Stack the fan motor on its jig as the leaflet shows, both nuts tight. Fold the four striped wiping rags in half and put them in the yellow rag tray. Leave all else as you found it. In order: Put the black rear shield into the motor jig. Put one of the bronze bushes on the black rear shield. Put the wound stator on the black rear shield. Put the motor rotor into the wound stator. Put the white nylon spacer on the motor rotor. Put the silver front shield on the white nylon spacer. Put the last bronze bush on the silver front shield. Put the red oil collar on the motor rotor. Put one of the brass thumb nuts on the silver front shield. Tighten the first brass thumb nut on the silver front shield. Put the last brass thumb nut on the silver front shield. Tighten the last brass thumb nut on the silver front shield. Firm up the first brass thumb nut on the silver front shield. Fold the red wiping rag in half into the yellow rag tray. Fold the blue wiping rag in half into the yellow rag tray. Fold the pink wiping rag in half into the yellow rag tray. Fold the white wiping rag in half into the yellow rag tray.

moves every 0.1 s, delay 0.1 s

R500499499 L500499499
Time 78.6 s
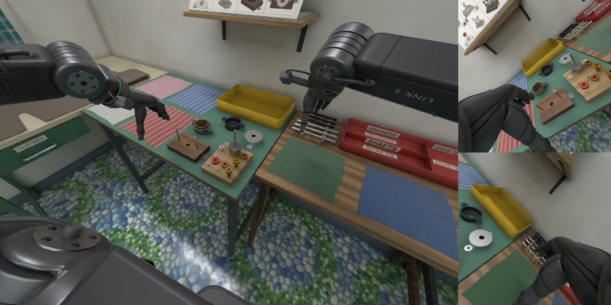C546 R552567347500600500542500591081t513490603i518589604m503590605r489590602l476588586e594528269 L449572345500600500458500409081t513510603i518411604m503410605r489410602l476412586e389518269 E525545

E499490
E495465
E491431
R501499498 L501499498 E487401
E485386
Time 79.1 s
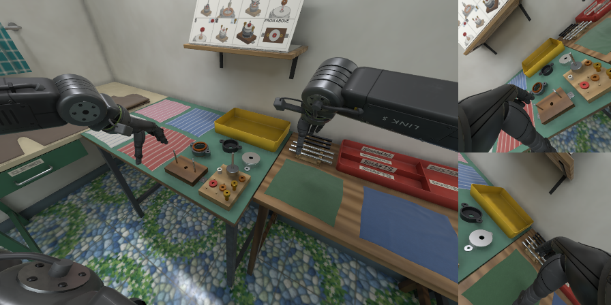C537 R550570347500600500540500592081t513490603i518589604m503590605r489590602l476588586e593531270 L447576343500600500460500408081t513510603i518411604m503410605r489410602l476412586e388522265 E524536

E486390
E489415
hold
hold
hold
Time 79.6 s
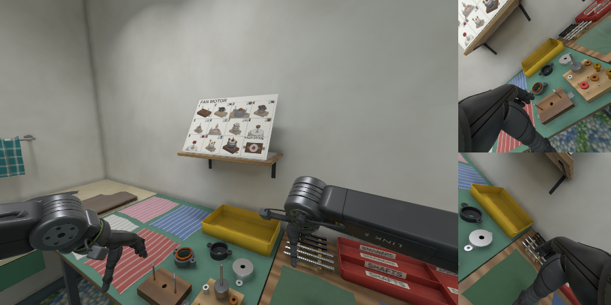C510 R542581349500600500534500594081t513490603i518589604m503590605r489590602l476588586e590542274 L440586339500600500466500406081t513510603i518411604m503410605r489410602l476412586e386533258 E520509

hold
hold
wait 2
B500501500
B500505499
B500511498
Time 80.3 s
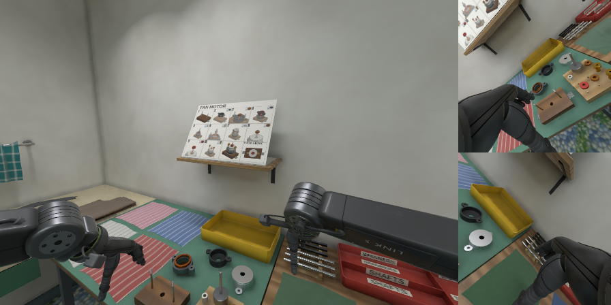C509 R542581349500600500534500594081t513490603i518589604m503590605r489590602l476588586e590542275 L440587338500600500466500406081t513510603i518411604m503410605r489410602l476412586e386533258 E520508

B500517497
B500524497
B500531496
B500537495
B500542494
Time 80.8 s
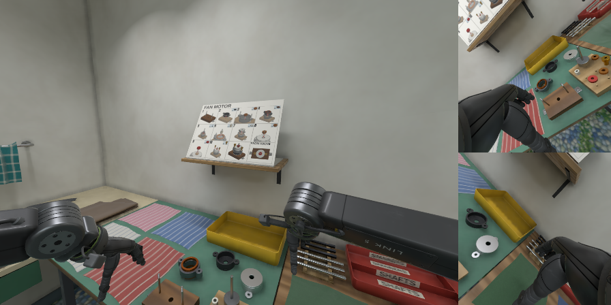C509 R542581349500600500534500594081t513490603i518589604m503590605r489590602l476588586e589542275 L440587339500600500466500406081t513510603i518411604m503410605r489410602l476412586e385533258 E520508

B500547493
B500551492
B500556492
B500560492
B500563491
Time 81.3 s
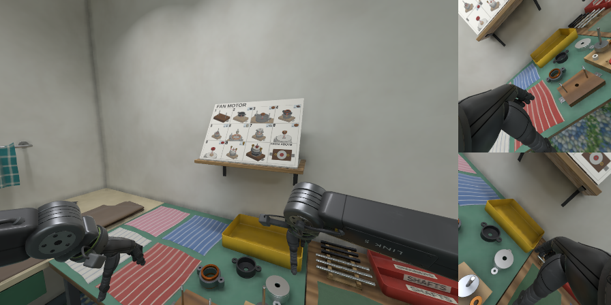C509 R542581349500600500534500594081t513490603i518589604m503590605r489590602l476588586e592542274 L440587339500600500466500406081t513510603i518411604m503410605r489410602l476412586e388533256 E520508

B500565490
B500567490
B500568490
B500569490
B500569490
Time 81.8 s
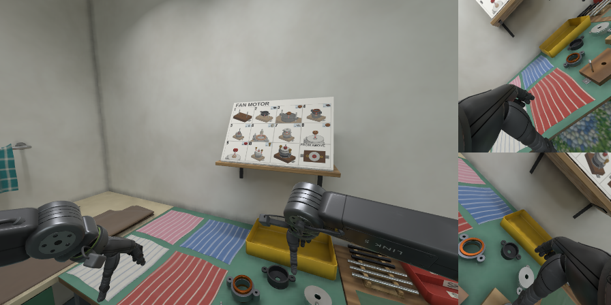C509 R542581349500600500534500594081t513490603i518589604m503590605r489590602l476588586e590542275 L440587339500600500466500406081t513510603i518411604m503410605r489410602l476412586e386533258 E520508

B500568490
B500567490
B500565491
B500562491
B500558491
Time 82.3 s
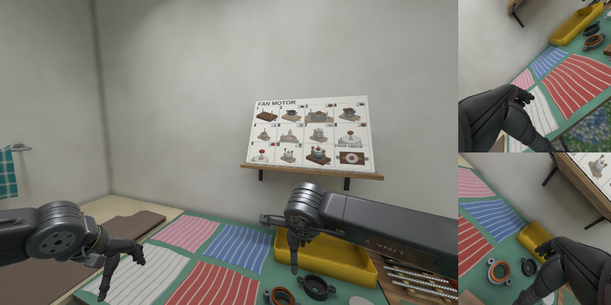C509 R542581349500600500534500594081t513490603i518589604m503590605r489590602l476588586e590542275 L440587338500600500466500406081t513510603i518411604m503410605r489410602l476412586e386533258 E520508

B500555492
B500551493
B500546493
B500540494
B500534495
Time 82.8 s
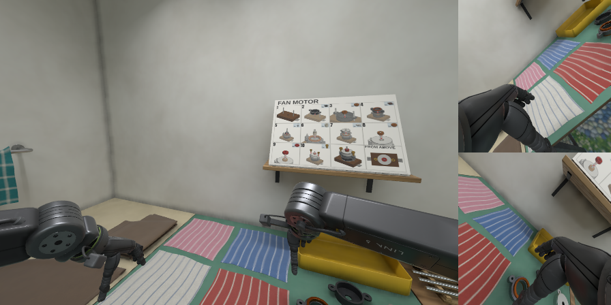C509 R543581349500600500534500594081t513490603i518589604m503590605r489590602l476588586e593542274 L440587338500600500466500406081t513510603i518411604m503410605r489410602l476412586e389533256 E520508

B499528496
B499522497
B500516498
B500509499
hold
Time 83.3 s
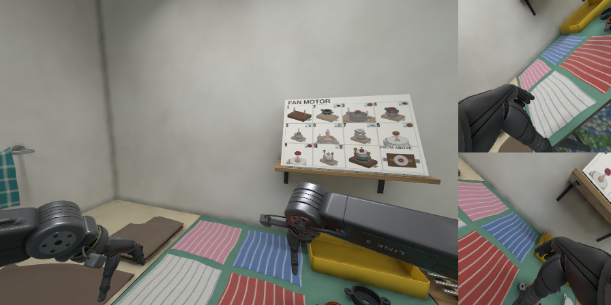C509 R543581349500600500534500594081t513490603i518589604m503590605r489590602l476588586e591542274 L440587338500600500466500406081t513510603i518411604m503410605r489410602l476412586e387533257 E520508

hold
hold
hold
hold
R504493499503501502500e504494495
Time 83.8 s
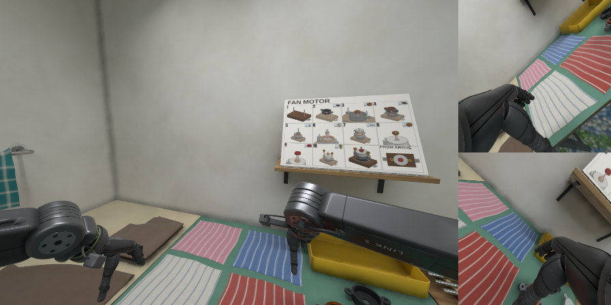C509 R542581349500600500534500594081t513490603i518589604m503590605r489590602l476588586e590542275 L440587338500600500466500406081t513510603i518411604m503410605r489410602l476412586e386533258 E520508

R510486499506502505500e509487488
R517476499509503508500e514479480
R522469500512503510500e517474474
R524464500514504512500e519475471
R525461500515504512500e521483471
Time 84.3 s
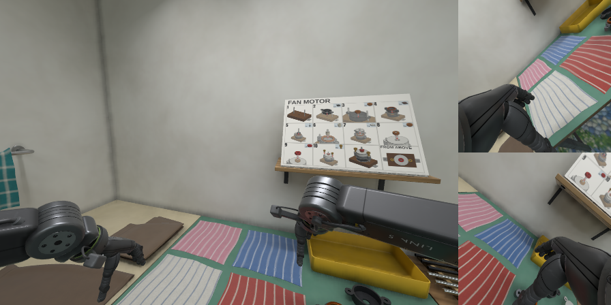C509 R546575350492599510537494593081t513490603i518589604m503590605r489590602l476588586e594537270 L440587338500600500466500406081t513510603i518411604m503410605r489410602l476412586e386533258 E520508

R525461500515504513500e522492474
R526461500515504513500
R526461501515504513500
R526461500515505513500e522507481
R525461500516505513500
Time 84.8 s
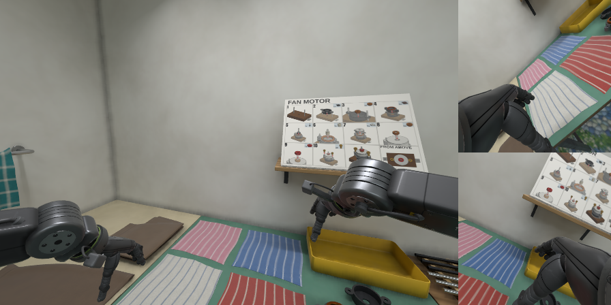C509 R556559351477593529544483588081t513490603i518589604m503590605r489590602l476588586e602533259 L440587339500600500466500406081t513510603i518411604m503410605r489410602l476412586e386533258 E520508

R525462500516505513500
R525462501516505512500
R525462501515504512500
R525463501515504513500
R525464501515504513500
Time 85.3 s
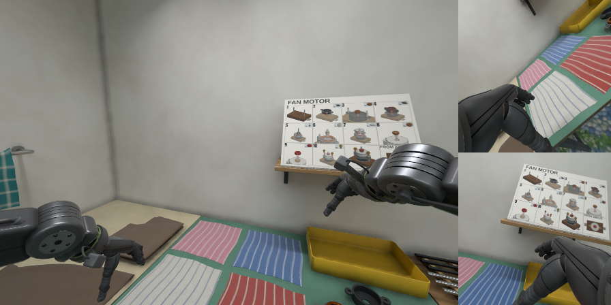C509 R565544353465580549553474581081t513490603i518589604m503590605r489590602l476588586e609535252 L440587339500600500466500406081t513510603i518411604m503410605r489410602l476412586e386533258 E520508

R521469500513504511500
R517475500511503508500
R511484499507502505500
hold
R502496499
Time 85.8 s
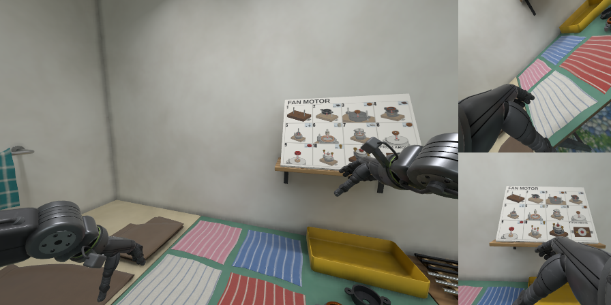C509 R571534354458567561559469574081t513490603i518589604m503590605r489590602l476588586e613538248 L440587339500600500466500406081t513510603i518411604m503410605r489410602l476412586e386533258 E520508

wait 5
R500499497
hold
hold
hold
hold
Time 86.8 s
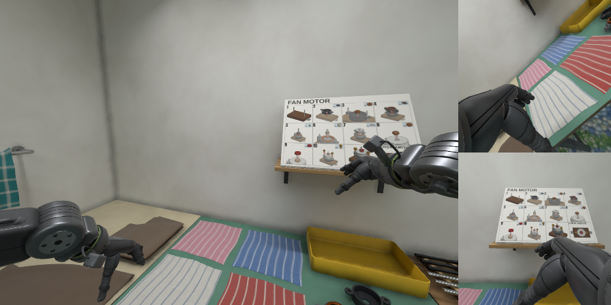C509 R571533354458566562560469574081t513490603i518589604m503590605r489590602l476588586e613538248 L440587339500600500466500406081t513510603i518411604m503410605r489410602l476412586e386533258 E520508

E498501
E482516
E453543
E419575
E392600
E381610
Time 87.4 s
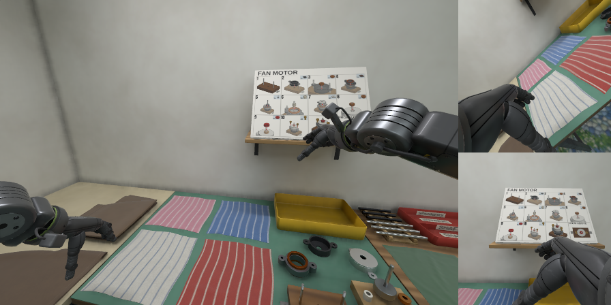C520 R544529365446566552543469585081t513490603i518589604m503590605r489590602l476588586e607533270 L418582323500600500486500401081t513510603i518411604m503410605r489410602l476412586e382529233 E508519

E389603
E415578
E450546
hold
hold
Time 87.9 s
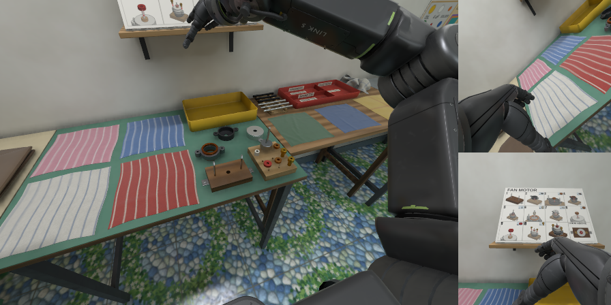C545 R476519371428566522500469595081t513490603i518589604m503590605r489590602l476588586e575523316 L383572277500600500533500406081t513510603i518411604m503410605r489410602l476412586e392519180 E481544

hold
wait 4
Rr500496501
Ri501500500m501500500r500476499l501487505
Ri502500500r501449481l504461502
Rm502500500r502449459l506446482
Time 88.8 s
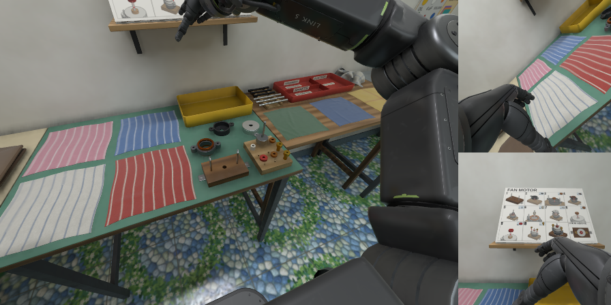C546 R473519371428566520498469595081t513490603i518589604m504590605r489576603l477581589e574523317 L382572275500600500535500406081t513510603i518411604m503410605r489410602l476412586e393518178 E480545

Rr503469456l505458462
Rl503482463
Rr500500489
Rr500500496l500501495
Rl500500498 Le496507500
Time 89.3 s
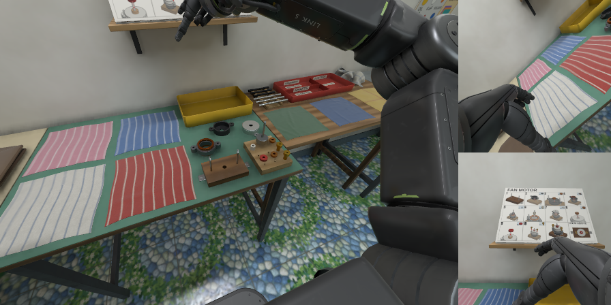C546 R473519371428566520498469595081t513489603i520589604m505590605r492534557l482533553e574523317 L382572275500600500535500406081t513510603i518411604m503410605r489410602l476412586e393518178 E480545

Le488524498
Le481540498
Le477550499
Le478551503
Le480550506
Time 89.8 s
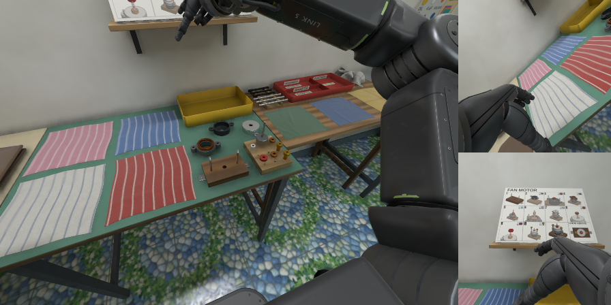C546 R473518371428566520498469595081t513489603i520589604m505590605r492534555l482533551e574523317 L382572275501600500535500406081t513510603i518411604m503410605r489410602l476412586e389528177 E480545

Le484543508
Le487537508
Le489533509
Le491528509
Le492524510
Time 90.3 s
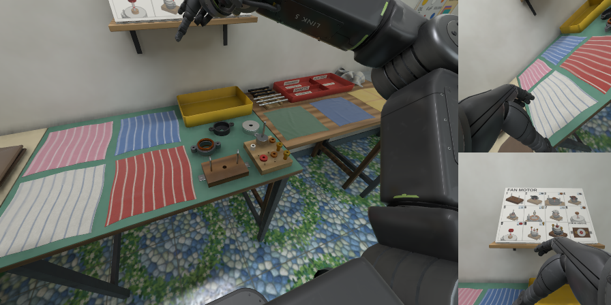C546 R473519371428566520498469595081t513489603i520589604m505590605r492534555l482533551e574523317 L382572275501600500535500406081t513510603i518411604m503410605r489410602l476412586e383544179 E480545

Le494519507
Re500500500 Le495518508
Le495516507
Re499501501 Le496516507
R502500500 L502500500
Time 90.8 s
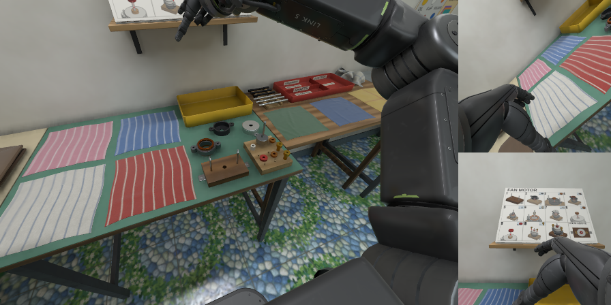C546 R474518371428566520498469595081t513489603i520589604m505590605r492534555l482533551e574523317 L382572275500600500535500406081t513510603i518411604m503410605r489410602l476412586e381552182 E480545

R503505502499500498500 L507501505499502499500e495507510
R506513504499499494500e501500500 L514504512498504497500e493502516
R510523507498498490500 L523507521497506495500
R513530510497497486500 L530510529497508493500
R515536512496496484500 L535513533496509492500
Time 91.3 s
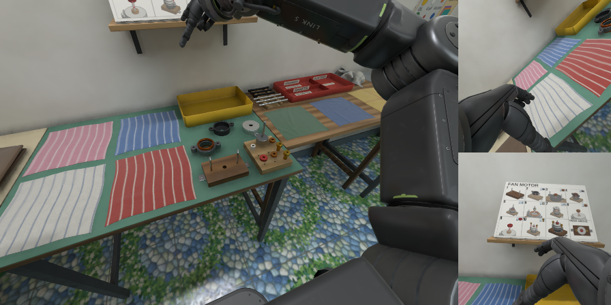C546 R475523373432571519495470595081t513489603i520589604m505590605r492534555l482533551e574523317 L387574279504600498531497405081t513510603i518411604m503410605r489410602l476412586e379555187 E480545

R516539513496496483500 L537514536496510491500
R516540513496496482500 L538514536496510491500
R516541513496496482500 L539514537496511491500
R516540512496496482500 L539514537496510491500
R516540512496496482500 L539514537496510490500
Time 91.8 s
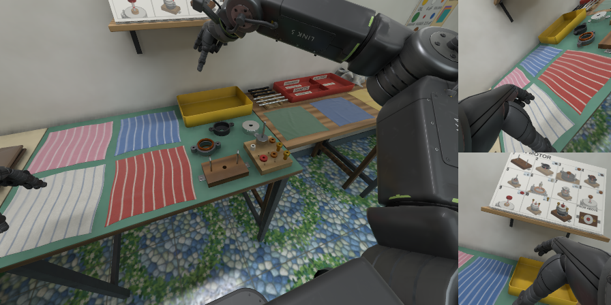C546 R481537377447584512485477596081t513489603i520589604m505590605r492534555l482533551e574526318 L399579291513599491518489402081t513510603i518411604m503410605r489410602l476412586e375550202 E480545

R515540512496496482500 L539514537496510490500
R515540513496496482500 L539514537496511490500
R515540513496496482500 L539514537496511491500
R514541513497496483500 L539514537496511491500e507498553
R512541514497496484500 L539514537496510491500e510498553
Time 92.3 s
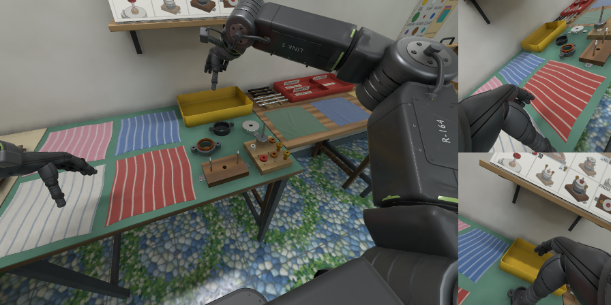C546 R488555383471596504475488596081t513489603i520589604m505590605r492534555l482533551e572529320 L416585307524595481501480402081t513510603i518411604m503410605r489410602l476412586e374548222 E480545

R511542515498496486500e488509506 L539514537496510491500
R509542516499497488500 L538514537496510490500
R507542516499497490500 L538515538496510490500
R506542516500497491500 L539515538496510490500
R506542517500497492500 L539515538496510491500
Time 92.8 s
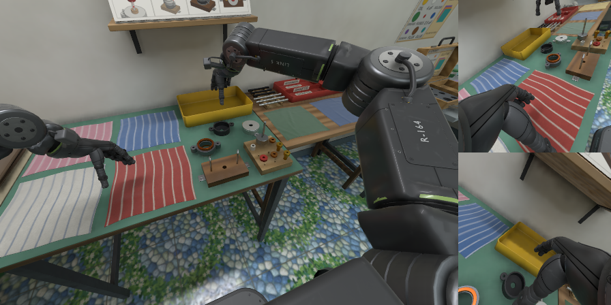C546 R491571389488599501469495595081t513489603i520589604m505590605r492534555l482533551e568533323 L430590321533590471484475405081t513510603i518411604m503410605r489410602l476412586e379548242 E480545

R505543517500497492500 L539515537497510491500
R505542516500498492500 L538514537497510491500
R504536514500498493500 L533512531497509492500
R503528511500498495500 L527510525498507493500
R502517506500499497500 L517506515
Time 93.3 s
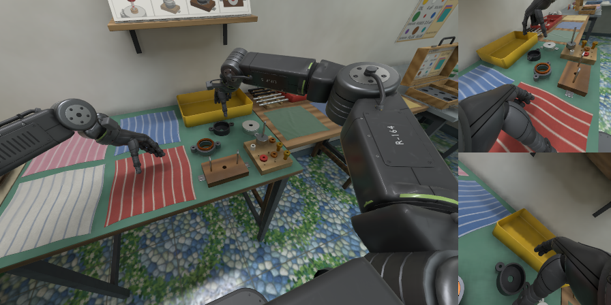C546 R493586395497600500465499594081t513489603i520589604m505590605r492534555l482533551e562539325 L444595334538584462470472409081t513510603i518411604m503410605r489410602l476412586e389554261 E480545

L509503508500502498500
R501503499
hold
hold
L500499499
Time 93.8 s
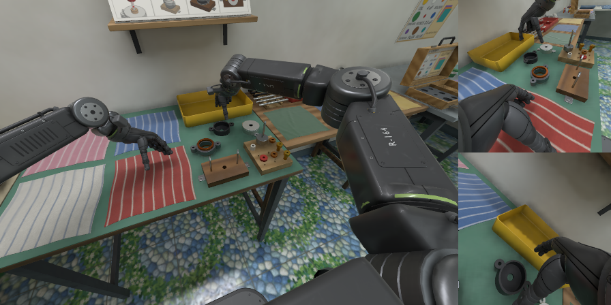C546 R494591396500600500465500594081t513489603i520589604m505590605r492534555l482533551e561542326 L448597338539582459465472410081t513510603i518411604m503410605r489410602l476412586e393556266 E480545

hold
R500499499
L500498498
hold
L500498498
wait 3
R500504500501498500500
R499509501501495500500
